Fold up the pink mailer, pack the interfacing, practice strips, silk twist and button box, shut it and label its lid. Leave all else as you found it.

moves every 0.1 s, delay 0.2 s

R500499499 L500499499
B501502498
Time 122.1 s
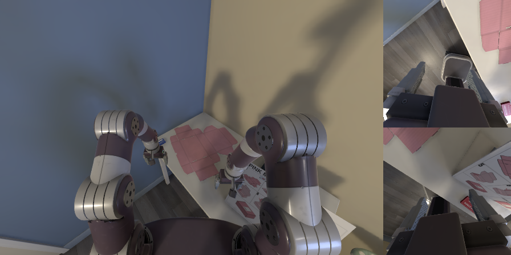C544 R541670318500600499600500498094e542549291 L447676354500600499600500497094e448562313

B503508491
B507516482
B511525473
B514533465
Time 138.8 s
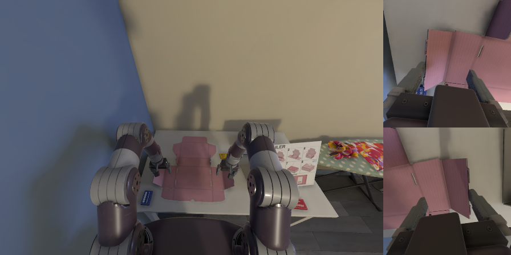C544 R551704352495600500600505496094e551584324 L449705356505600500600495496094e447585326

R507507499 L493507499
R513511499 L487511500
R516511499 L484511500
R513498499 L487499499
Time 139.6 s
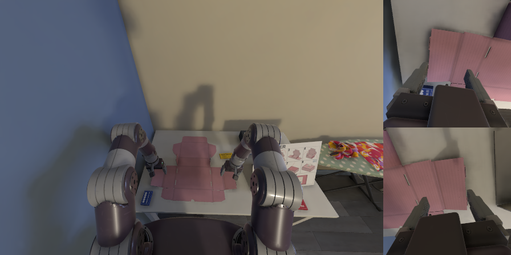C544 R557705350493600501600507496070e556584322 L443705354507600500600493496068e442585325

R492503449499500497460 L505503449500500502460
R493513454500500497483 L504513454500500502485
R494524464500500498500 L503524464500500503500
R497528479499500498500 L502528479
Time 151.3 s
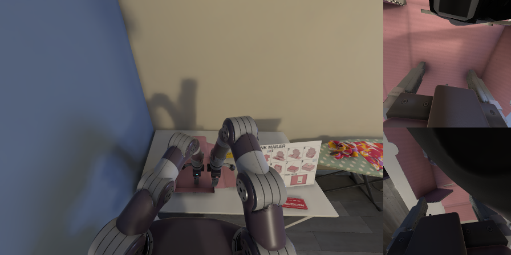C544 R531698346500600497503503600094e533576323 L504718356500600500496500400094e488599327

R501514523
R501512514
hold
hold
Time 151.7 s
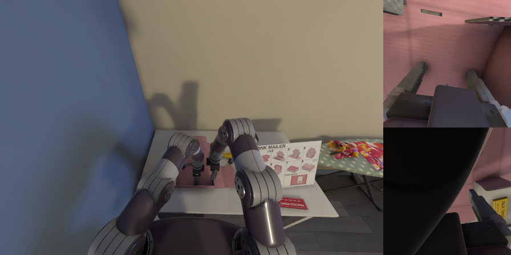C544 R531700356500600498504502600093e534580326 L504718355500600500496500400094e488599327

R500505497
L499506498
L497493497
L495476497
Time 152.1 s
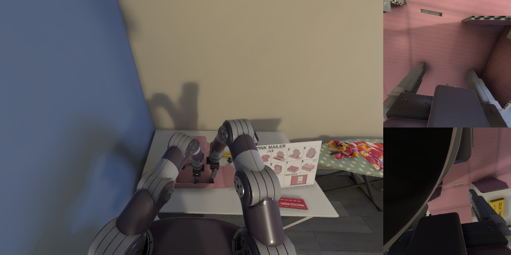C544 R531701358500600499504501600093e534581326 L504718355500600499496499400094e488599327

L496455498
L498444496
L499450491
L500465485
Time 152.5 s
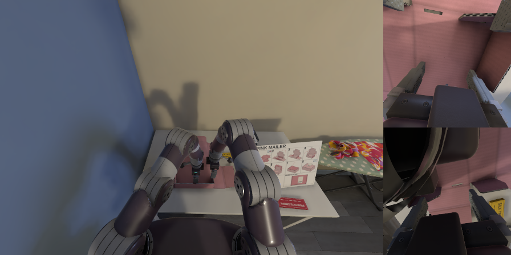C544 R531701357500600499504501600093e534581325 L503709354500600500496500400094e487590324

L500482478
L500494473
L500508478
L500521487
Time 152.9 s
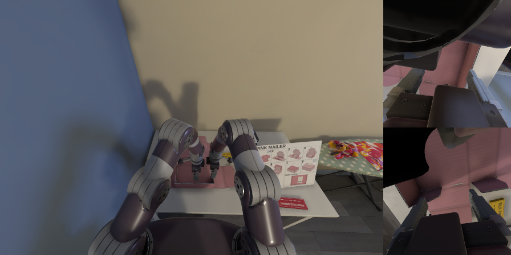C544 R531701357500600499504501600093e534581326 L503694349500600501496501400094e485576318

L499533496
L499539502
L500538505
L500532507
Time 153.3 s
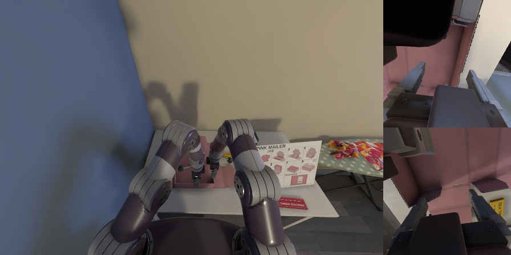C544 R531701357500600499504501600093e534581326 L503702343500600500496500400094e488580319

L500524507
L500517505
L500511503
R500504497 L500508501
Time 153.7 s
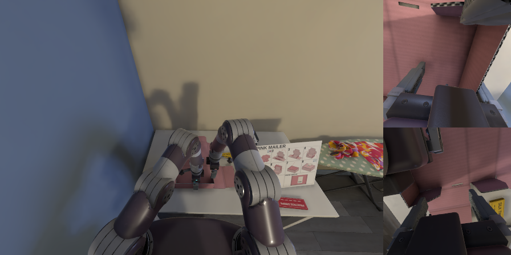C544 R531701357500600499504501600093e534581326 L503716345500600500496500400094e490593324

R500493501
R500479507
R500474525
R499480540
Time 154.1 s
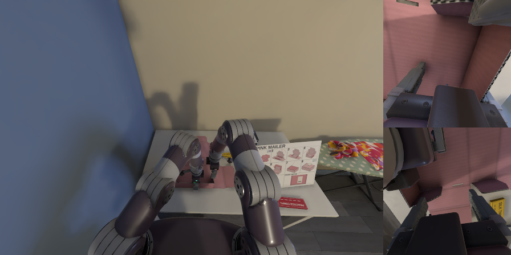C544 R531700358500600499504501600094e534581326 L503718347500600502496502400094e490596325

R499491549500500501500
R499501551
R500518537
R500534520
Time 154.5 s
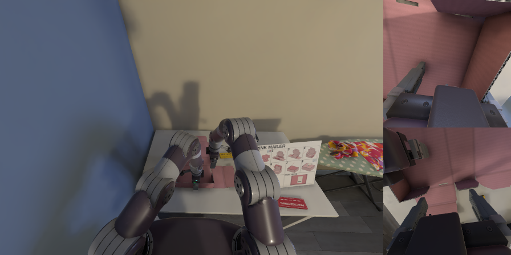C544 R531692372500600500504500600094e535581328 L503718347500600502496502400094e490595325

R500538506
R500533500
R500520496
R500508493
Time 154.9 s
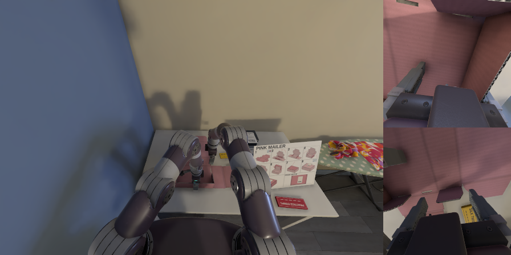C544 R531703382500600499504501600094e536597333 L503718346500600502496502400094e490595325

R499500492
R499499492
R500497492
R500495491
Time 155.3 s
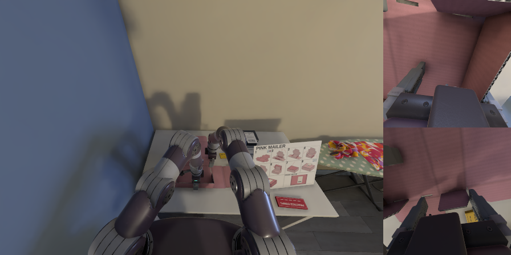C544 R531708381500600501504499600094e535599334 L503718347500600502496502400094e490595325

R500493488
R500492487
R501492484
R501492483
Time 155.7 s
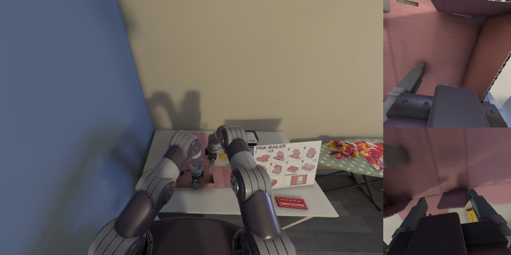C544 R531705378500600502504498600094e535595332 L503718346500600502496502400094e490595325

R500493480
R500494479
R500495477
R500497476497500499494
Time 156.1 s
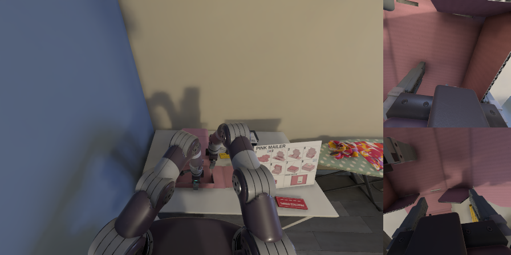C544 R531701374500600503504497600094e535588330 L503718346500600502496502400094e490595325

R501499475
R501501476497500500491
R500505477
R500507478497500500494
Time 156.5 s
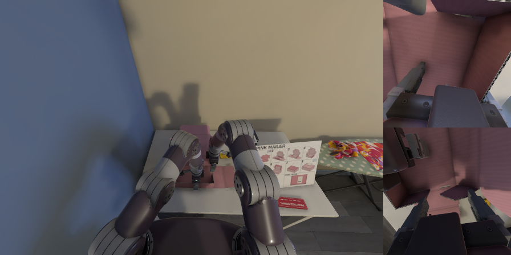C544 R531698366500600503503497600089e535582327 L503718347500600502496502400094e490595325

R500510479
R500512481
R500511488
hold
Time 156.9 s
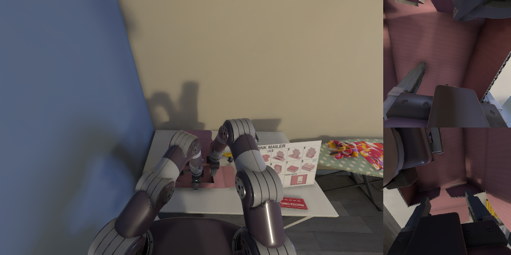C544 R531699358500600503503497600079e534580326 L503718347500600502496502400094e490596325

R502508497
R503509498498500500491
hold
hold
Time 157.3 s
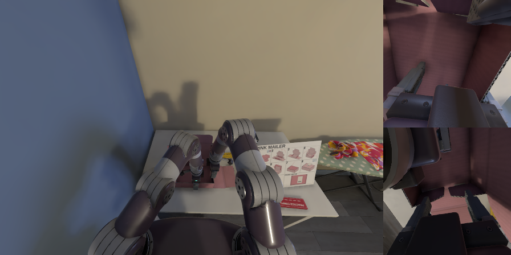C544 R531700356500600502503498600077e534580326 L503719347500600502496502400094e490596325

hold
hold
hold
L499494497
L499479495
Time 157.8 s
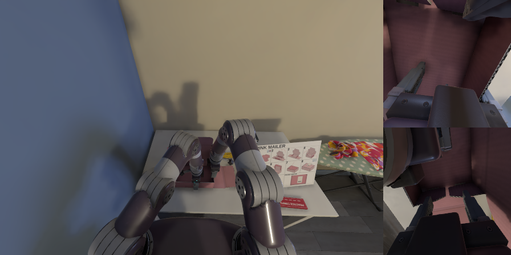C544 R532701356500600501503499600067e535581326 L503718347500600502496502400094e490596326

L498459495
L494447496499499500500
L484449499499494500500
L474459502499487500500
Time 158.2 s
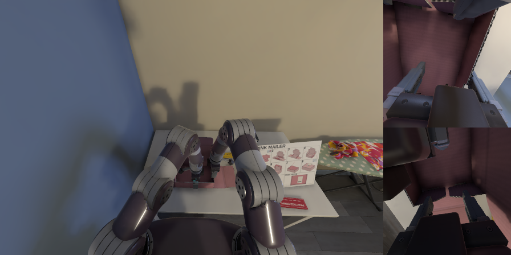C544 R532701356500600501503499600067e535580325 L502707345500600501496501400094e489587323

L462474505499478500500
L454487508499472501460
L450495510499470501460
L449499510500469500460
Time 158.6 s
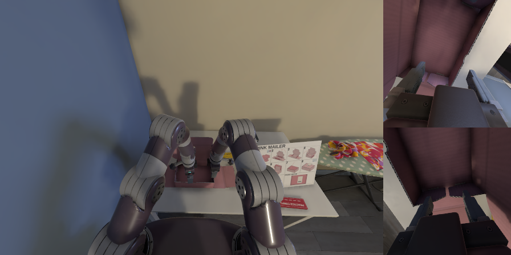C544 R532701356500600501503499600067e535581326 L490692346501600501520501402094e479572319

L449501511506469498460
L450501513511469497460
L449501513514468497483
L448501513514469497500
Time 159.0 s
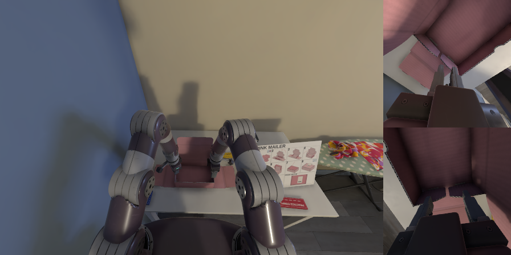C544 R532701356500600501503499600067e535580325 L469692351502600506560504420004e465570323

L448500513515469496500
L446500514516469496500
L446501514516469496500
L449505512515471496500
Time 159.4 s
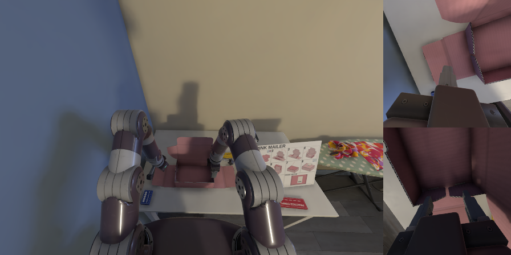C544 R532701356500600501503499600067e535580325 L448693357501596527589512456000e451569324

L459518510513476496500
L471532507510483496500
L485540504506491495500
L495540501503498494500
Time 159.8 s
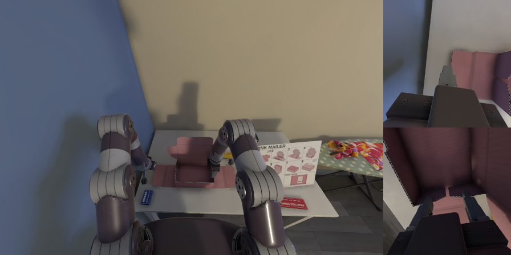C544 R532701356500600501503499600067e535581326 L430698362493590544599510494000e437575326

L501534500501501494500
L503527500501501495500
L508515500
L513504499500500499500
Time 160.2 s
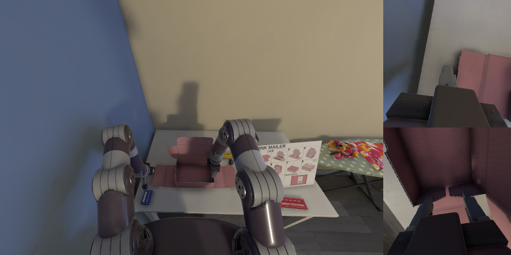C544 R532701356500600501503499600067e535580325 L428714362499588547600502498000e430592332

L513494499
L510488500
L511481500
Re500506502 L514477499e511478499
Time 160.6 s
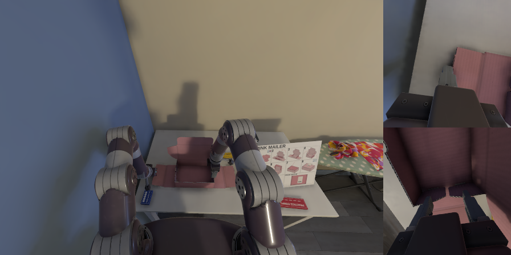C544 R532701356500600501503499600067e535581326 L431715362500588547600500498000e432595333

L517475499
L520474499500501499500
L522474500
L524474500
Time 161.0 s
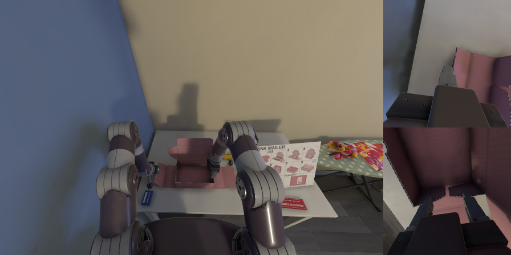C544 R532703356500600501503499600067e535582326 L437707362500588547600501498000e436588332

L526475500
L528478499
L532487499
L536495499
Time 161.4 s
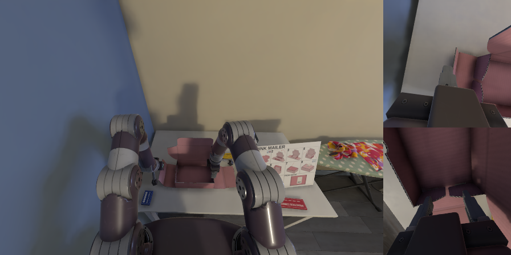C544 R532702356500600501503499600067e535582325 L446696362501588547600500498000e445577328

L535502499
L531505500500500500524
L528504500
L526502500500501499531
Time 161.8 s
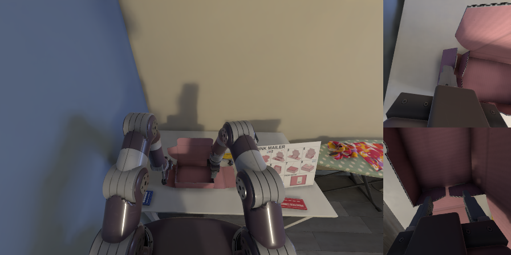C544 R532702356500600501503499600068e535582325 L459695361501588547600501498003e457574326

L526504499
L525509499500500499515
L520514500
L512517500
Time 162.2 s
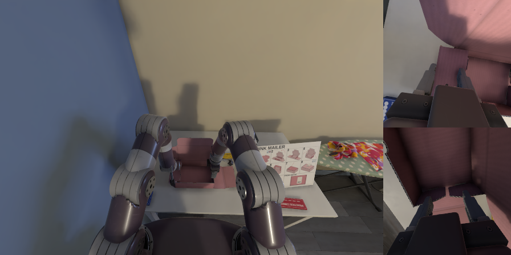C544 R532702356500600501503499600067e535582325 L470697361501588547600500498062e466576326

L506520500501501500500
L503521500502501500484
L500521500503500500500
L498520500504500500484
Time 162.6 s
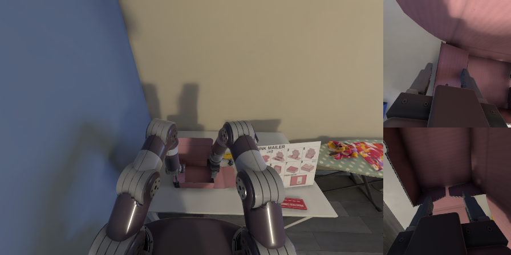C544 R532702356500600501503499600067e535582325 L474704361501587549600500497064e472583328

L496518500504500500500
L494514500504500500485
L493509500505500500500
L494507500505500500490
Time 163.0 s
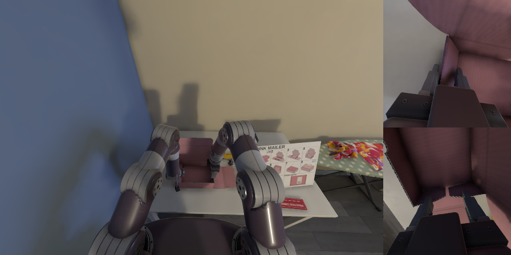C544 R532702356500600501503499600068e535582325 L473712361501585553600500498029e473592331

L495507500502500501486
L497507500
L498509500
L499511500
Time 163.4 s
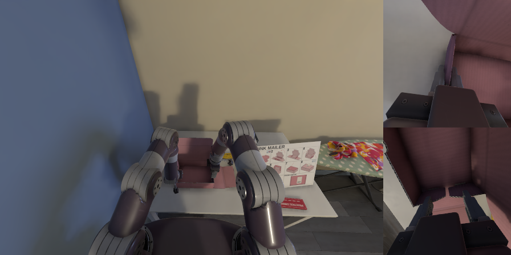C544 R532703356500600502503498600068e535582326 L471713362502582558600500497015e472597333

L500512500
L500511500500500500492
hold
L500510500500500500495
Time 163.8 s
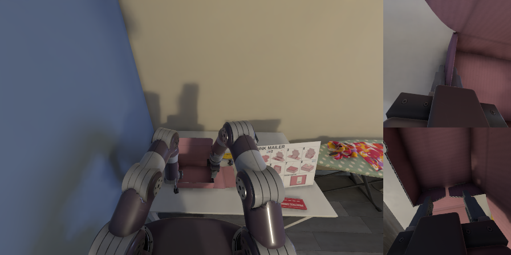C544 R532703356500600502503498600068e535582326 L471715362501582557600500498013e472598333

hold
hold
L500509500500501500504
hold
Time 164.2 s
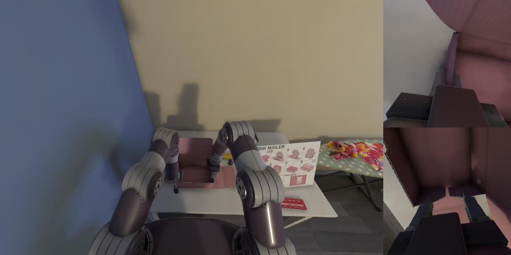C544 R532703357500600502503498600068e535583326 L471715362501582557600500498013e472598333

hold
L500510500
L500511500
L500513500
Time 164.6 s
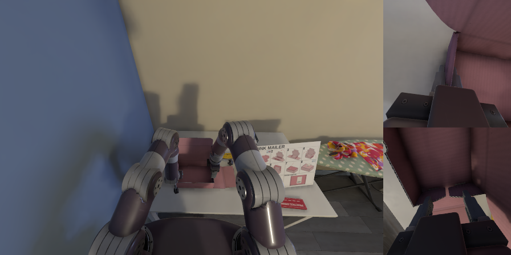C544 R532703356500600502503498600068e535582326 L471715362501582557600500498013e472598333

L500514500501500500505
L500514500
hold
hold
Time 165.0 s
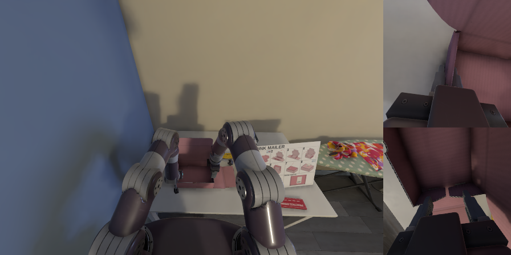C544 R532703357500600501503499600068e535583326 L471716362501583556600500498014e472599333

hold
hold
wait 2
L500510501503501500532
hold
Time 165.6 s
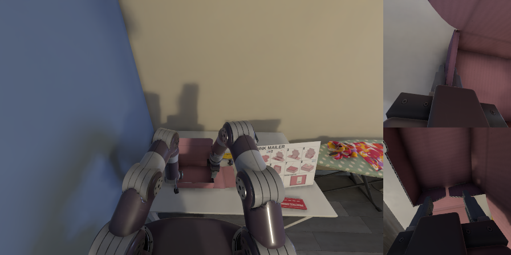C544 R532703356500600501503499600067e535583326 L471716361501583555600500498014e472599333

L501509501
hold
L500508502
L498508502504500505500
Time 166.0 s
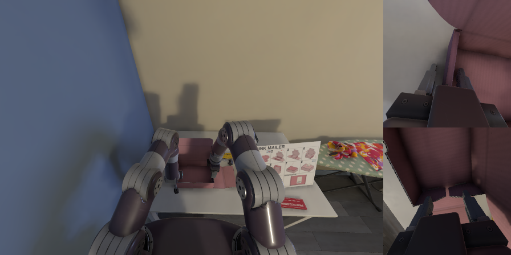C544 R532703356500600501503499600067e535582326 L471716361501584555600500498046e472599333

L495508502504500510500
L494507502504500512500
L494507502505500512500
L496507502504500508500
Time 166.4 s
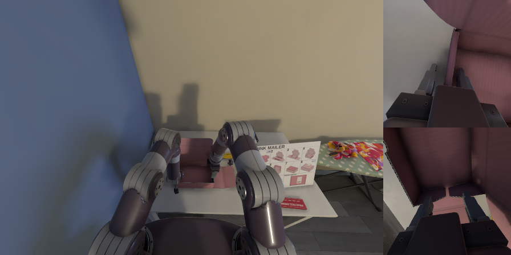C544 R532703356500600501503499600067e535583326 L470716361495584555600508497046e474599333

hold
L499505502
L499502502
hold
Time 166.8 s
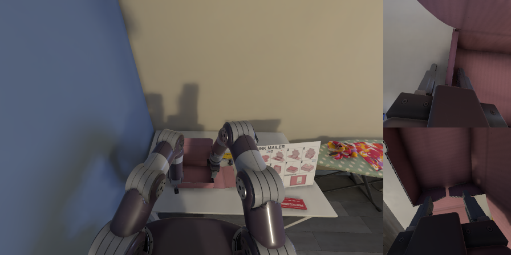C544 R532703356500600501503499600067e535582326 L469716361488583555599516497046e477599332

hold
hold
R501497499
R502488499499502500500
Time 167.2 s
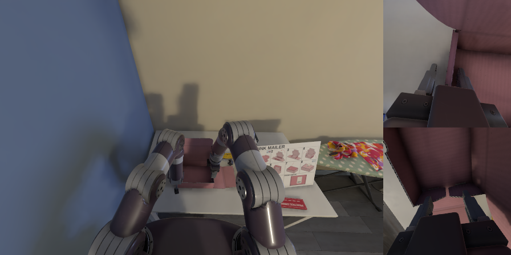C544 R532703356500600501503499600067e535582326 L469716361488582556599517497046e477599331

R509484500500508500500
R518486500500515500460
R527489500500524500460
R533492500500530500460
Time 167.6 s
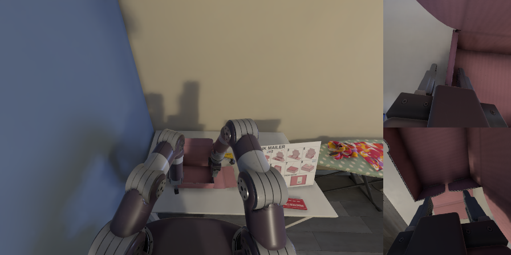C544 R534698356500600501511499599067e536579324 L469716361488582556599517497046e477599331

R536494501501533500472
R537497502504534501500
R539499503510534501500
R539499504514533500500
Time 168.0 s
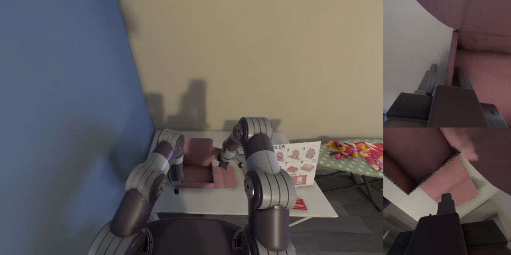C544 R548695356500600502552498585000e545576322 L469716361488582556599517497046e477599331

R539499505516533500500
R539502505517533501500
R535511504518533503500
R530520503518531504500
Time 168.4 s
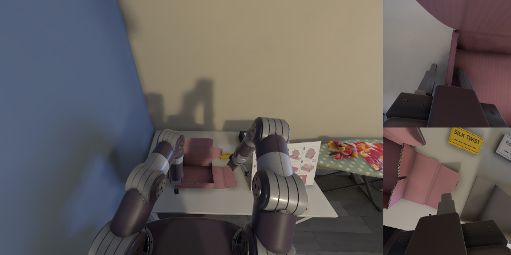C544 R564695358504598521586486549000e555574319 L469716361488582556599517497046e477599331

R518528503517528506500
R508532503515523507500
R500531502510513507500
R497528500505503507500
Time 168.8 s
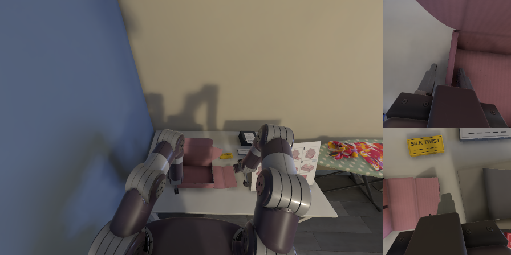C544 R575704359511591541599487504000e563582320 L469716361488582556599517497046e477599331

R496524500502498508500
R496519499502498507500
R493511499501498504500
R491503499
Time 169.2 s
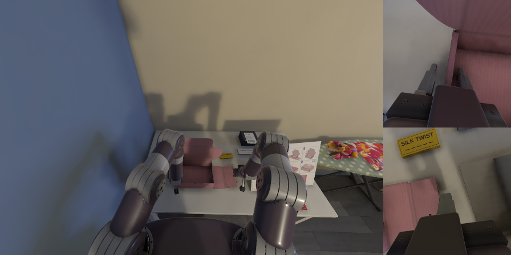C544 R574716360504588546600497497000e567595323 L469716361488582556599517497046e477599331

R491493501
R491487500
R487482499
R484477499
